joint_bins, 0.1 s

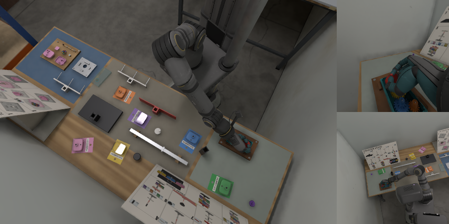R joints -15 48 52 115 -58 -16 57, 168 493 837, -59 43 -68, 49 86 11, 0, tips 14 29 90, 16 46 92, 5 37 56. Torso joints 471. Base. Camera 493 375 1640, -20 -26 -95, -75 66 -2

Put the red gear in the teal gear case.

130 132 128 129 126 120 127 1 128 128 129 128 128 128 128 128 128 128 128 128 128
